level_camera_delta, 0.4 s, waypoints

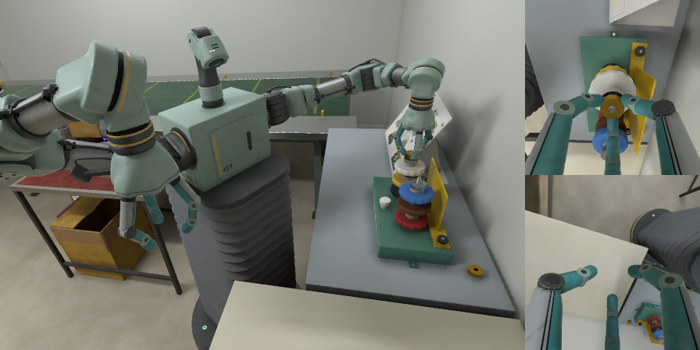R -191 332 383, 0 100 0, 45 0 89, 52, tips 0 -34 146, 30 17 146, -29 17 146. L 416 522 865, 0 100 0, 95 0 32, 29, tips 0 22 146, 19 -12 146, -20 -11 146. Base. Camera 736, -5 54 84, 100 10 0

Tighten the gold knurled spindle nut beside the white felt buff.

R500500499500500500499t500501500i500500500m500500500 L501502499499616500484t500484493i485513491m520508491 B500500500
